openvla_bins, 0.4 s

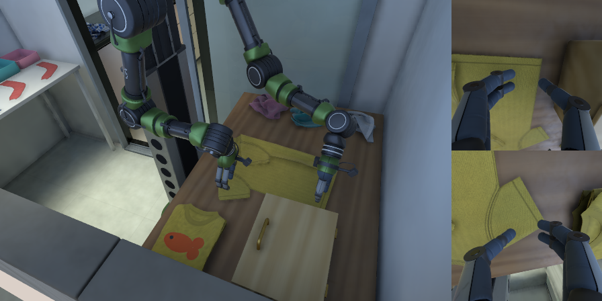R 6 106 981, 0 80 60, -41 55 -73, 36, tips 0 -27 145, 12 26 147, -12 26 147. L 310 138 912, 0 80 60, -49 53 -70, 38, tips 0 28 146, 12 -27 147, -12 -27 147. Base. Camera 813, -7 -72 -69

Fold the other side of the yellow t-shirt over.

126 136 132 134 133 129 60 128 130 128 128 126 128 128 126 128 127 139 130 137 130 125 52 128 124 127 128 131 128 128 131 127 128 128 128
